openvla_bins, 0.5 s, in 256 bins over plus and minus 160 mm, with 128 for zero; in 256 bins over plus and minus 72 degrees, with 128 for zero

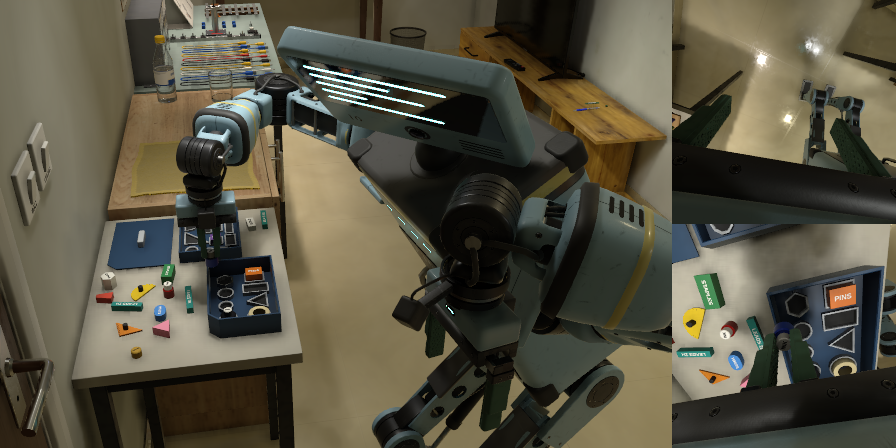R -251 53 1386, -1 85 52, 98 -9 16, 15. L 139 174 769, 0 86 52, -37 -48 80, 110. Base. Camera 1641, 0 -86 -52

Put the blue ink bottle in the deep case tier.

146 145 118 128 128 128 0 128 128 128 128 128 128 255 128 128 128
